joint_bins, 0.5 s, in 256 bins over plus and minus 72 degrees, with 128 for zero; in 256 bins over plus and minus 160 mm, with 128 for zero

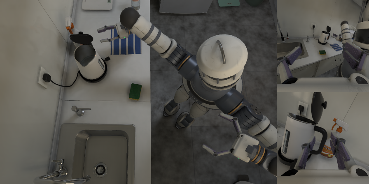R joints 170 44 -88 129 126 -111 1, 211 -613 193, 88 -48 -1, -44 -82 35, 47. L joints 148 88 101 133 156 47 -8, 253 119 402, 22 -96 -20, -93 -26 25, 120. Torso joints 388. Camera 498 -12 1104, -21 -22 -95, -72 70 -1

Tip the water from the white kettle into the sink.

118 132 152 130 156 141 147 99 128 128 128 128 128 128 128 255 128
